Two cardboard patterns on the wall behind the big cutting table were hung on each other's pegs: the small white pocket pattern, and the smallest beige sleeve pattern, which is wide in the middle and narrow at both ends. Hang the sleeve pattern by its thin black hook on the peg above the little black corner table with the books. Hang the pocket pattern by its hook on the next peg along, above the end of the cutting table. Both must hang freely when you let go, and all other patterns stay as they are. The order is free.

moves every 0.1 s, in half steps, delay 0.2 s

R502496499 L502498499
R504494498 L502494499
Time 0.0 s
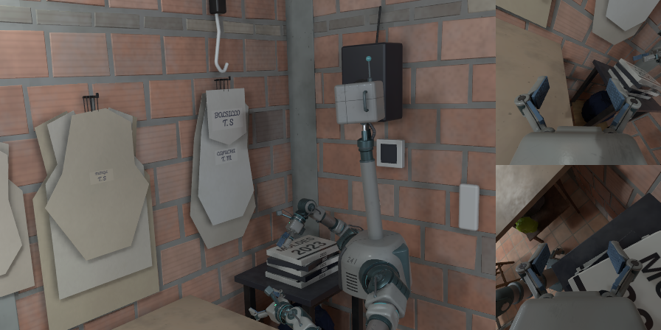C510 R529681775442573465477527594096e621690814 L503692667448507585576459550096e563696547

R504488498e491500500 L504486498e498486501
R503478496e487498500 L504478498e500474500
R503468496e487488500 L504470498e500464500
R504464498e488480499 L503464496e500456500
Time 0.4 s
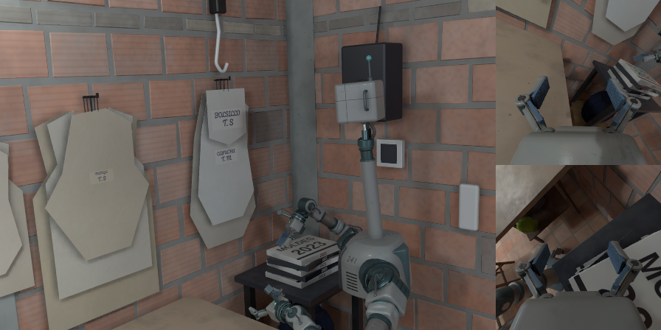C510 R529679775442573465477527593096e620690814 L503690667448507585576459550096e563693547

R502454499e487472500 L503456496e500448500
R502448499e486466503 L502450499501500502500e498444501
R503442496e484460504 L502442499e496440500
R503446496501500502500e487460502 L501446497e498444501
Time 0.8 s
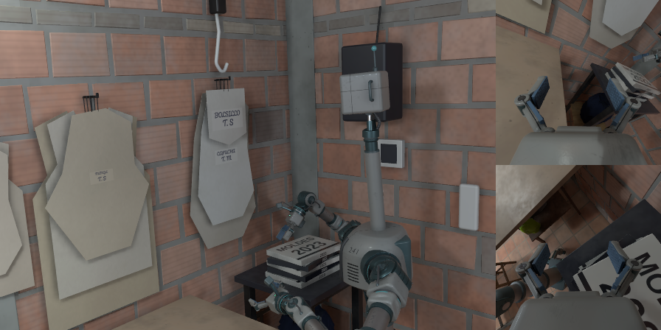C510 R529670776442573465477527593096e617684814 L503681667448506585577459550096e563682547

R501454497e494464501 L503456496e500452500
R501460497500500500500e496466500 L504460498e501458502
R502460499e493466499 L502460499e501458502
R502456499e495464498 L501458497e501454502
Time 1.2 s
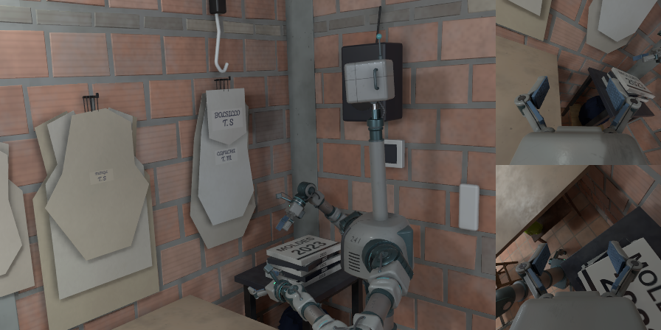C510 R529660775442573465477527594096e615676814 L503671667448506585577459550096e564671547

R504454498e496460500 L503456496e500452500
R503456496e496462500 L503456496e500454500
R503460496e495466498 L502460499e499458503
R501456497e495462498 L502458499e499456503
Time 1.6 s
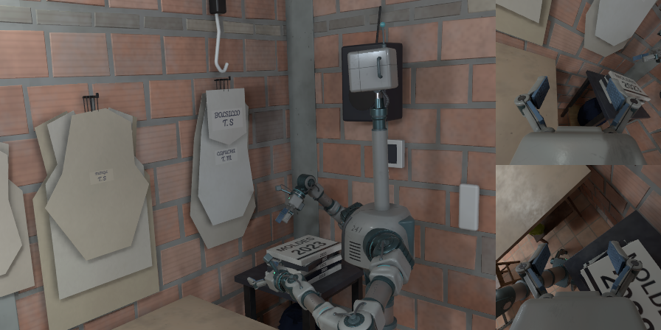C510 R529651775442573465477527594096e613668814 L503662667448506585577459550096e564661547

R502452499e494460501 L504454498e498452501
R504454498e494462501 L503456496e498456501
R503458496e493464499 L503458496e498458501
R501460497e495466498 L501460497e498460501
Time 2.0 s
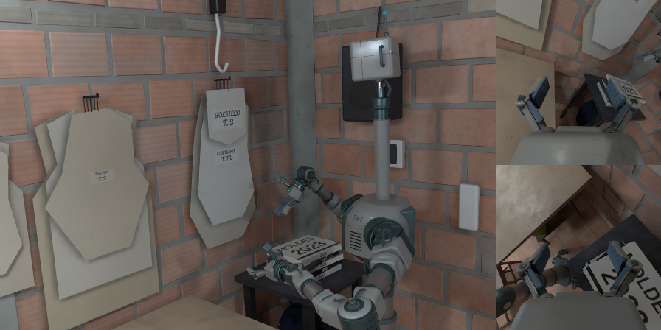C510 R529641776442573465477527594096e612660814 L503653667448506585577459550096e564651547

R502460499e496466497 L502460499500500500500e499460503
R504458498e496464497 L504458498e499458503
R503456496e495464498 L504458498e498456501
R503456496e493462499 L503456496e498456501
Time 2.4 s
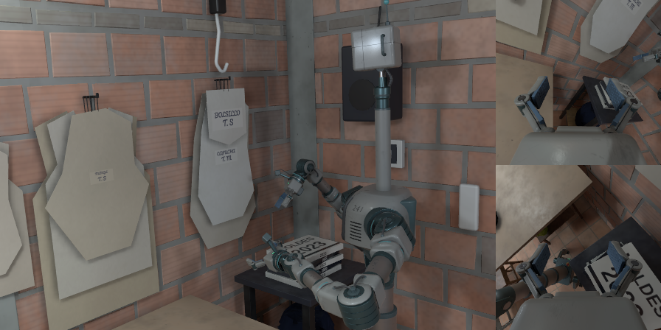C510 R529633776442573465477527594096e611652813 L503644667448507585576459550096e564642547

R503456496e493464499 L501456497e498458501
R504456498e493464499 L501458497e498458501
R502460499e495466498 L504460498e498458501
R502460499e495466498 L504460498e498460501
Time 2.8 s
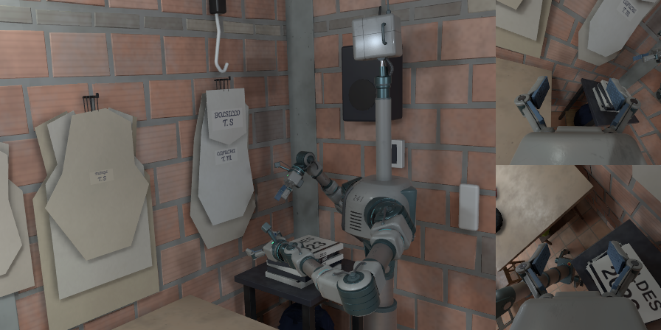C510 R529624775442573465477527594096e610644813 L503636667448506585577459550096e564632547

R503458496e492466497 L504460498e498460501
R503456496e490466498 L503458496e498458501
R503458496e492468497 L503458496e498458501
R504466498e495472494 L501466497e499462503
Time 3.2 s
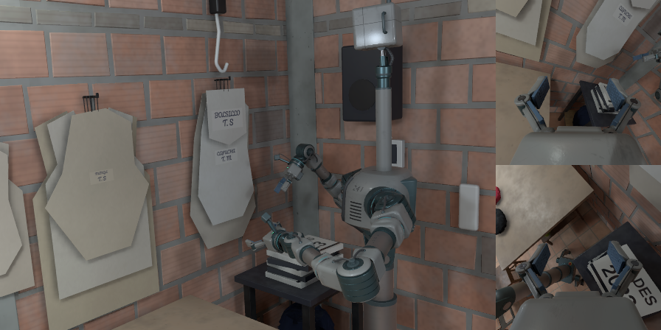C510 R529616775442573465477527594096e608637812 L503627667448507585576459550096e564623547

R504474498e496480493 L502474499e499470503
R503482496500500500500e493490495 L504484498e499482503
Re492498497 Le498492501
hold
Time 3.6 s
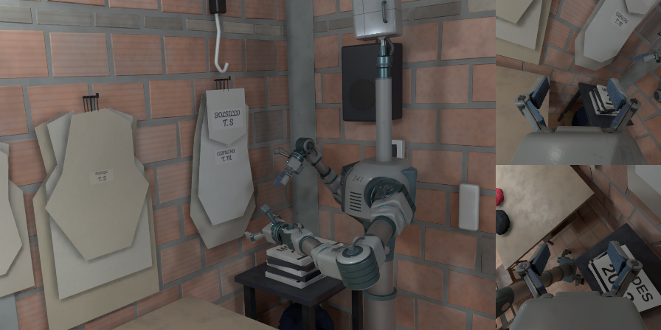C510 R529611775442573465477527594096e607633811 L503622667448506585577459550096e564617548

hold
hold
R492478506501500506500 L497486477498498501500
R479460517500498513500 L493478454496494502500
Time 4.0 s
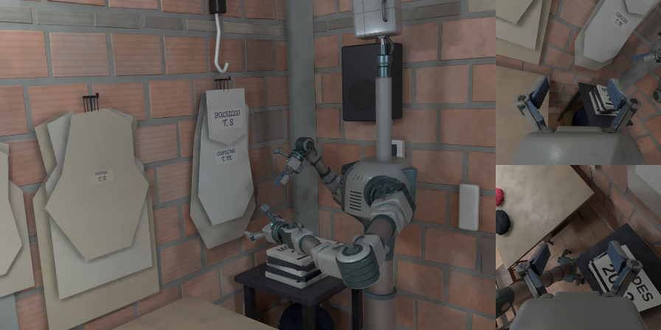C510 R529611775442573465477527594096e607633811 L503622667448507585576459550096e564616547

R466442526499498521500 L488466430494492505500
R458428532500498527500 L484458414493488508500
R455416536500498531500 L484450405494486510500
R453410537502498535500 L488446403494484510500
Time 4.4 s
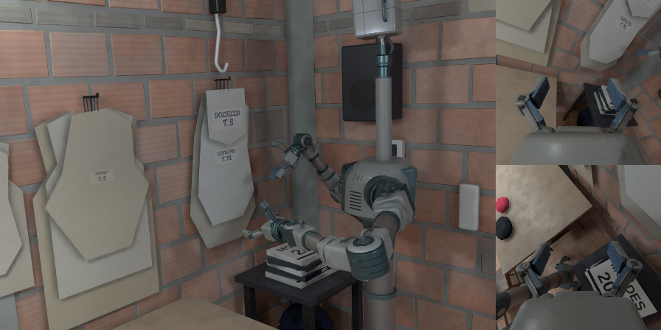C510 R522600781433564463472524593096e603629813 L500616654442508581574464556096e573607541

R455408536503498537500 L491444402495482512500
R458406532503498537500 L493442401496480513500
R461408529504496536500 L496440402494478514500
R463410525507496537500 L498438403494476514500
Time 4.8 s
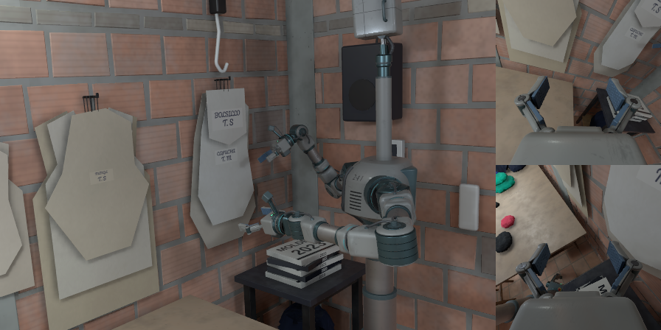C510 R511580789420546462465515592096e598622816 L497604632431506573569473567096e589597534

R466412521507498537500 L503438403494476514500
R468414516507498537500 L504438402494474514500
R469416513507498537500 L508438400495474516500
R471420510507498537500 L513440402493474517500
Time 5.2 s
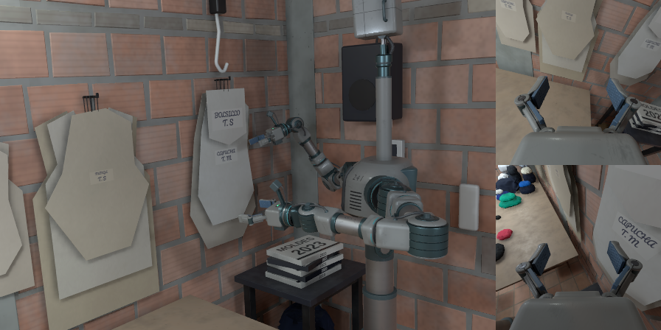C510 R503562795411526461460500592096e595614818 L497591611419501558557483580096e606594532

R472422507510500538500 L517438400492472515500
R475426504509500536500 L520440401494472514500
R476430501509500536500 L521440400495470516500
R476434501509500536500 L526440400493470517500e554512509
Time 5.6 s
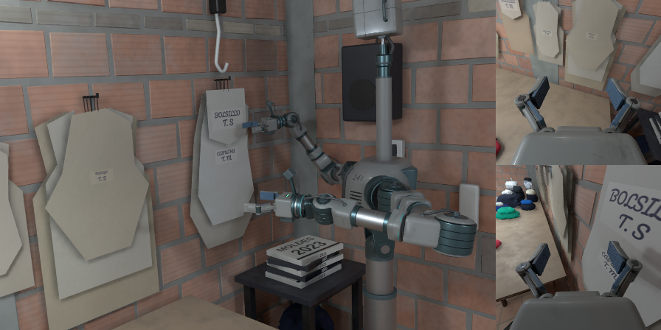C510 R497547797408507461460486591096e594608818 L500581593410495543544492590096e617594532

R476440496509502536500 L529442401492470515500e550512511
R479444495507504537500 L531444402494470514500e544510512
R481450494505504538500 L536444402494470514500e542512513
R483456493505506538500 L538448403494472514500
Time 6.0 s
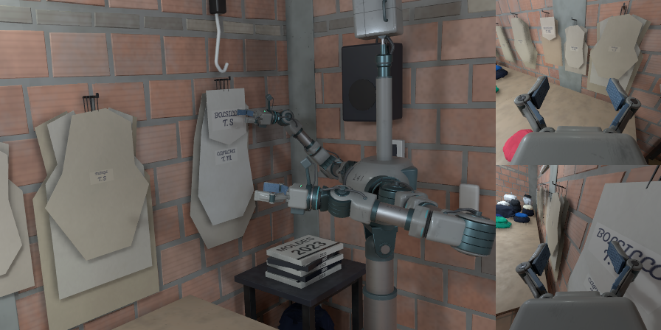C510 R490533797409483462468469589096e594600819 L506567569403485520520502598096e633595535

R485462492504508536500 L542448405494472514500
R487466493502510535500e504484500 L546450403496470513500
R489474496498512532500e501490502 L549450406496472513500
R490480498496514531500 L552452407496472513500
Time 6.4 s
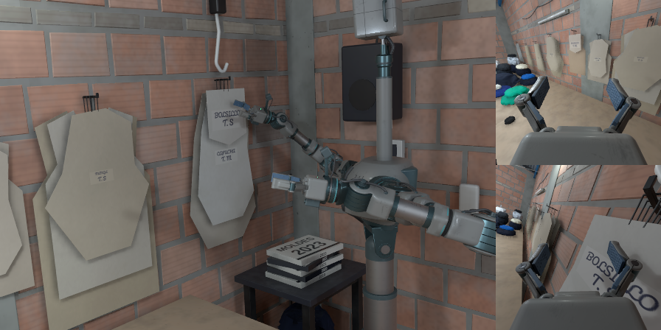C510 R486524796415460466483459590096e594596820 L514557548403476500498508600096e642597538

R494482501493518530500 L553454409496472513500
R496486502492520529500 L555454410497472513500e521520510
R499490503488522526500 L560454410497474513500e521520510
R503490505487524522500 L564456414497474513500
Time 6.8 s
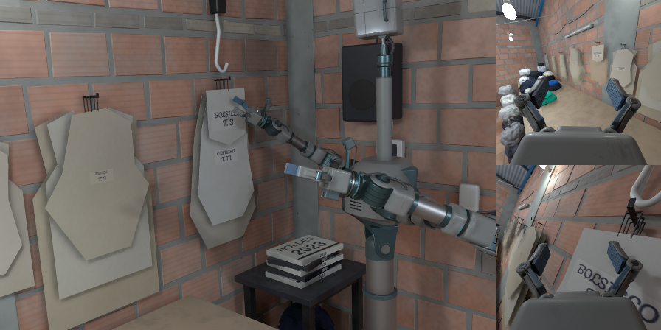C510 R484521796422441479504462592096e591598819 L525547528408467481477509597096e647600541

R506490508486526521500 L569458414497474513500
R509490509484526517500 L570460416497474513500
R509492509482526513500 L572460420497476513500
R509492509480528510500 L572462421497476513500
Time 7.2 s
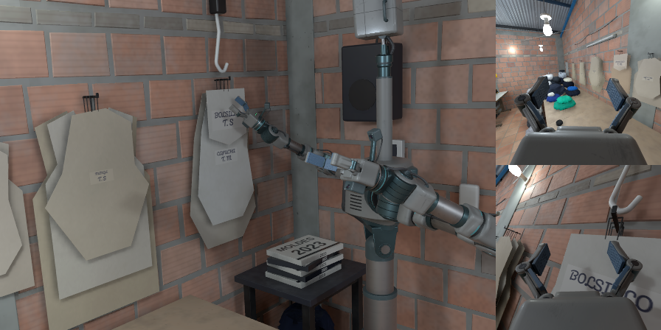C510 R484519798430428500527475593096e588598818 L540538509416458465458509590096e652602544

R513492507480530505500 L577464421497476513500e502516504
R517488507481530503500 L580464422497478513500e504514504
R521484507479528499500 L583468425497478513500e504510504
R525482505478528496500 L583470429499478512500e501508502
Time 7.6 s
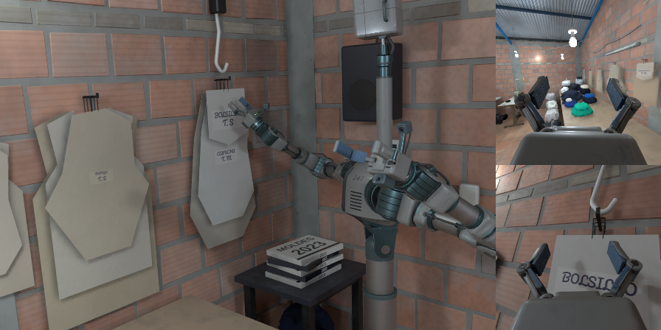C510 R486518800436427525547489587096e580602816 L555531491427450453443506582096e654604545

R530482505479528493500 L580472436499482512500e501510502
R531480504479524490500 L571478445498484510500
R530482505483520488500 L554484460499488507500
R527484504488514490500 L538488477498492505500
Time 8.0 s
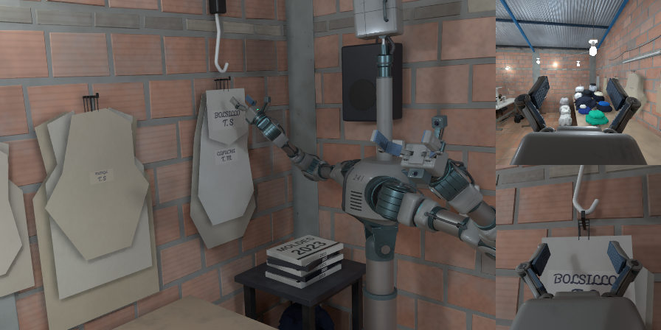C510 R492515801440436548564499577096e570602813 L572526477438445444432502573096e655605546

R516490505493508495500 L520492490
R507496505 L509494500501498502500
hold
hold
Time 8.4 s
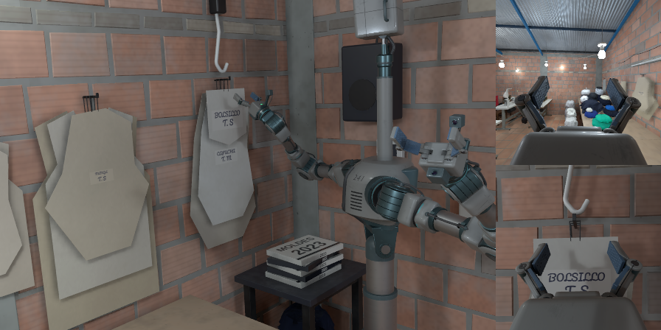C510 R495513800441442556569500573096e566600811 L577525473442443442429501571096e655605546

hold
hold
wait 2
R504496504 L504494504
R507496505 L505492506
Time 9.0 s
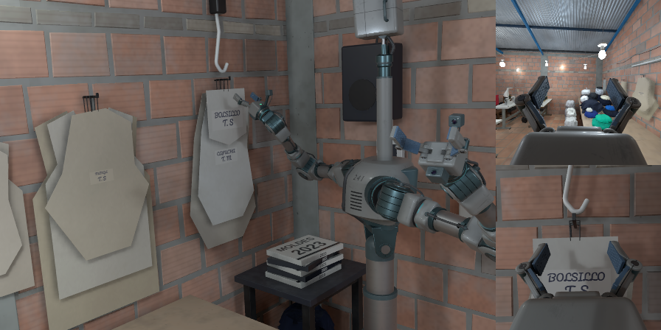C510 R495513801441442556569500573096e566600811 L577525473442443442429500570096e655606546

hold
R504498504
hold
hold
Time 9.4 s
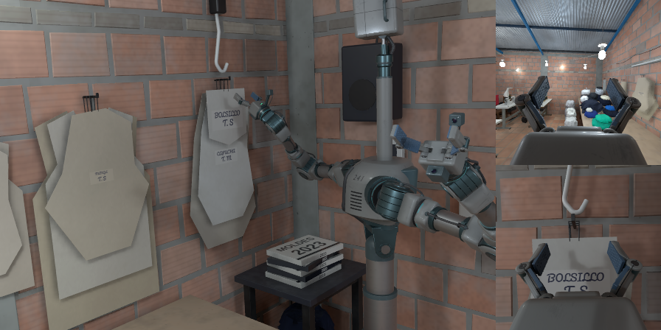C510 R496512801441442556569500573096e567600811 L577524474442443442429500570096e655605546

R488490513499500498466
R471482523
R457474530
R451470536
R456472533500498500500
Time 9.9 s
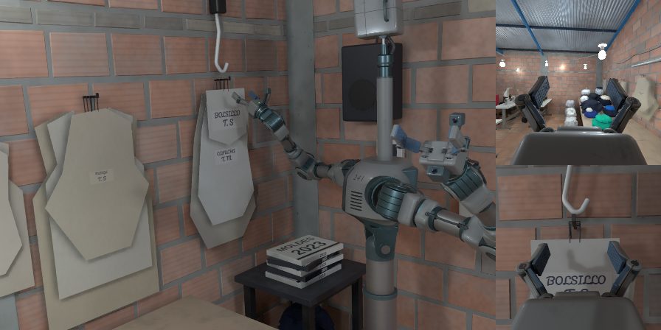C510 R491510804440443556569500572096e562599809 L577524473442443442429500570096e655605546

R466474530
R476476528
R481476525
R484478521
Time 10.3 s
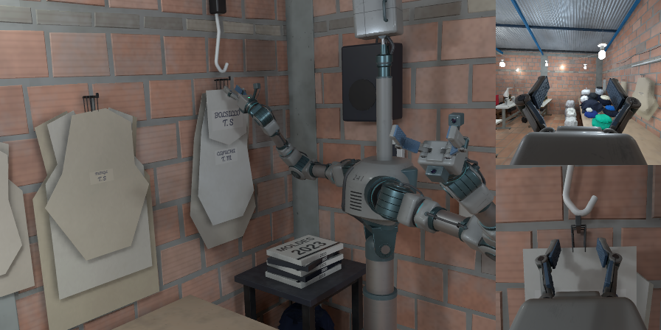C510 R481504811440443556568500573062e556597805 L577524473442443442429500570096e655605546

R487484518
R492490511
hold
R504496504 L504496503
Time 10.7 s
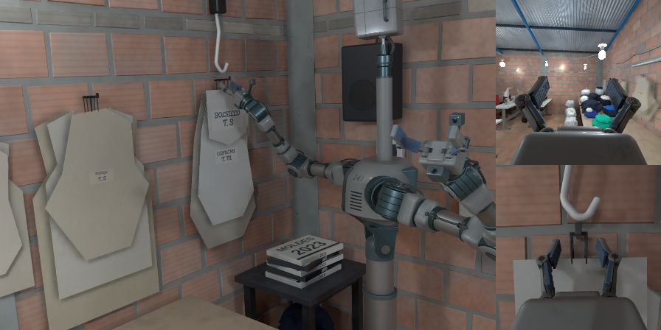C510 R477501814440443556568500573062e553595803 L577524473442443442429500570096e655605546

hold
hold
hold
R504498503500500500460
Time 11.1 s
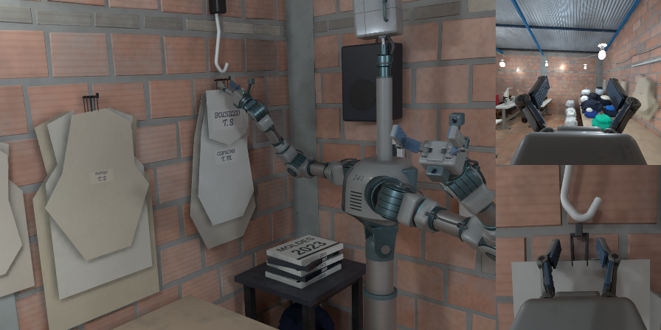C510 R477500814440443556568500573062e553595803 L577524473442443442429500570096e655605546

R504498503498500501460
R504498504498500501460
R504498504500500500460
R504498503500500500468
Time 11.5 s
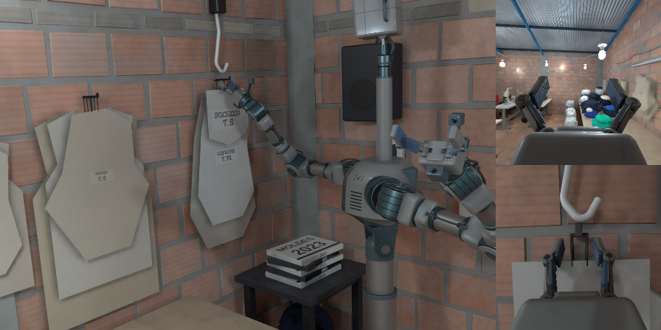C510 R477500814440443556568500573032e553595803 L577524473442443442429500570096e655605546

hold
R504496503
R504482504
R508466503
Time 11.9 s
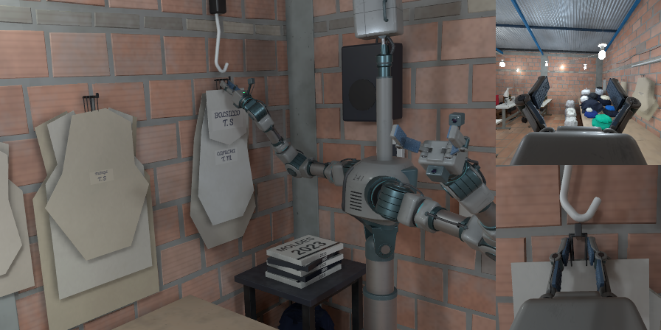C510 R477500814440443556568500573031e553595803 L577524474442443442429500570096e655605546

R520468490
R536478473
R553488458
R562496445
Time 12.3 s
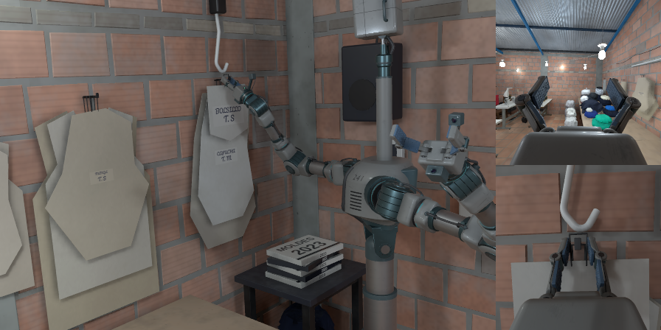C510 R480495812440443556568500573031e552591802 L577524474442443442429500570096e655605546

R558506433
R547516423
R528530412501498502500
R513540406
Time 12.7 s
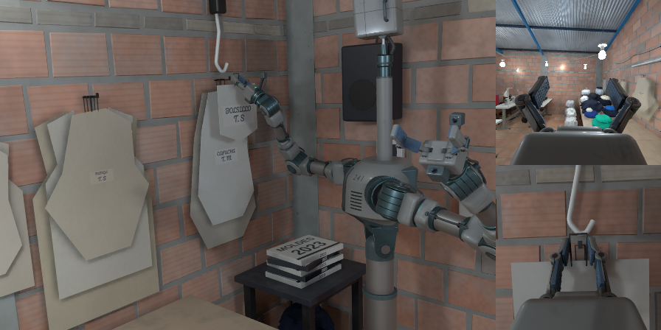C510 R492496797440443556568500573031e553592803 L577524474442443442429500570096e655605546

R507546403498496501500
R505546403498496501500
R506548405500496500500
R506548405500496500500
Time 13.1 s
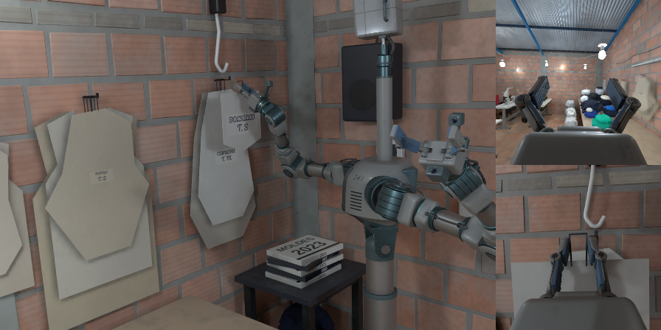C510 R494506775439443554566500575031e546595797 L577524473442443442429500570096e655605546

R508548404
R508546404498498501500
R506546405498496501500
R506546405500496500500
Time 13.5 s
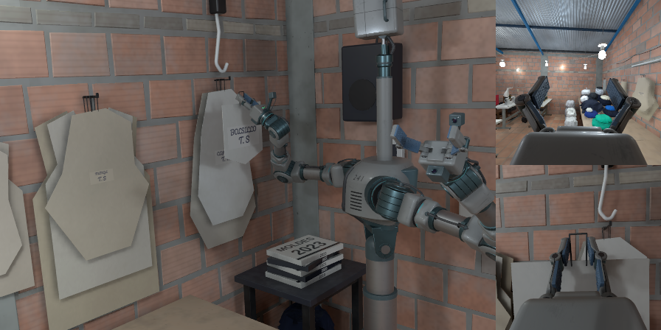C510 R495517754437443553564500576031e536599787 L577524473442443442429500570096e655605546

R506542414500496500500
R505536426
R504526446500498500500
R504516469
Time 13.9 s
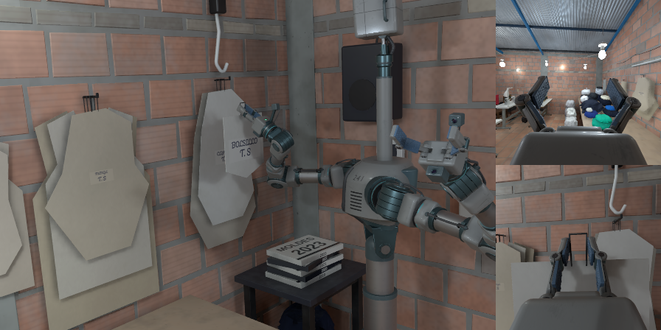C510 R496527734436443551562500578031e528602773 L577524473442443442429500570096e655605546

R504506489
R503500501
hold
hold
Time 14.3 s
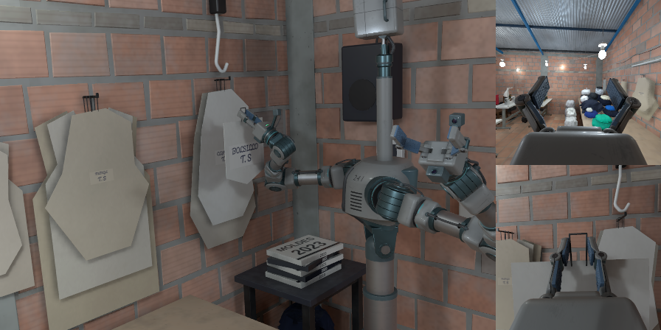C510 R496530729436443551562500578031e526602770 L577524473442443442429500570096e655605546

hold
hold
B501502496
B503509483
B507518465
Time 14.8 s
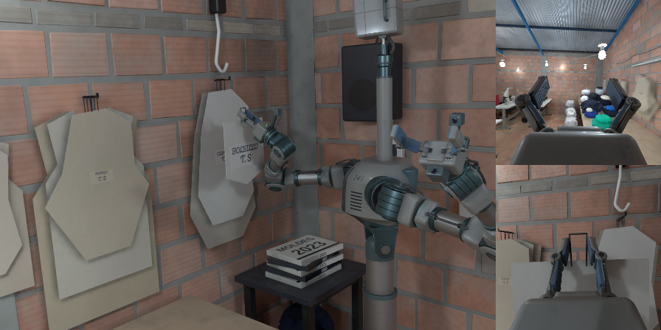C510 R496530730436443551562500578031e527602770 L576524474442443442429500571096e655605546

B510525450
B513530441
B513532437
B513531439
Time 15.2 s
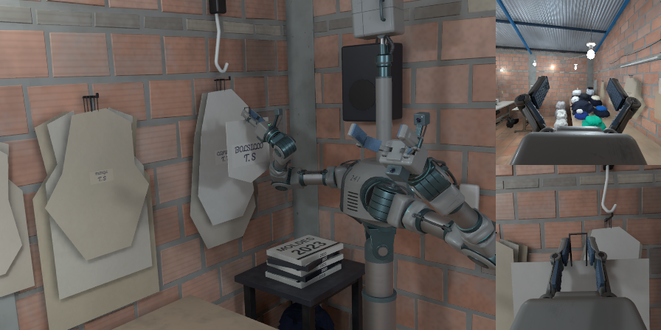C510 R501530737443443560572500569031e536602770 L545523473434443451440501580096e632605531

B511525448
L509492508498500501500 B508517463
B504508480
B501501492
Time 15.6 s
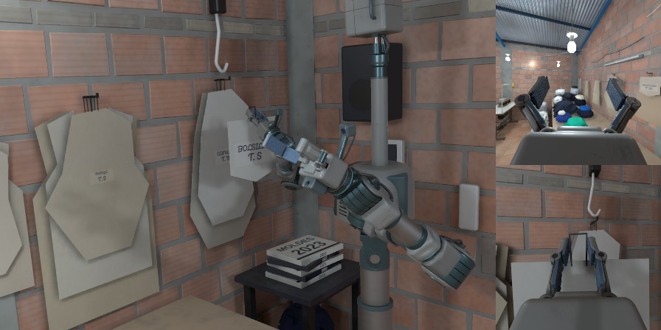C510 R505529737452443567582499558031e545602769 L510526468428444460452500588096e609605520

B500499492
B501501485
B501503476
B501505467
